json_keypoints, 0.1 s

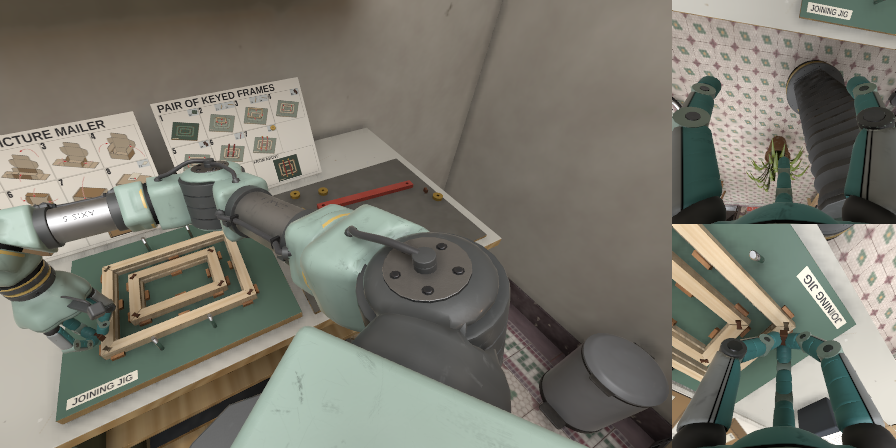R 555 -134 91, -4 -2 -100, 35 93 -3, 2, tips 0 -11 146, 7 5 146, -6 3 146. L 444 87 279, 0 0 -100, 0 -100 0, 142, tips 0 82 147, 71 -41 147, -71 -41 147. Base. Head -65 44. Camera 62 -74 618, 29 -65 -70, -91 -42 1
{"right": {"points": [560.5, -132.0, 211.2, 551.6, -144.1, 91.6, 559.3, -123.6, 91.0], "thumb": [0.0, -11.3, 146.2], "index": [6.9, 5.3, 146.1], "middle": [-5.9, 3.4, 146.1]}, "left": {"points": [444.6, 86.6, 398.8, 444.4, 5.6, 278.7, 444.3, 167.7, 278.8], "thumb": [0.0, 82.0, 146.6], "index": [71.1, -41.0, 146.5], "middle": [-71.1, -41.0, 146.5]}, "base": [0.0, 0.0, 0.000], "head": [-1.141, 0.772]}

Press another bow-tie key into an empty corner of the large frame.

{"right": {"points": [562.1, -129.6, 205.8, 554.3, -140.5, 86.2, 561.4, -121.8, 85.6], "thumb": [-1.0, -5.2, 143.1], "index": [-0.9, -1.5, 140.4], "middle": [-0.7, 1.1, 143.5]}, "left": {"points": [444.5, 86.1, 398.8, 444.3, 5.2, 278.7, 444.2, 167.3, 278.9]}, "base": [-0.1, 0.0, 0.000]}
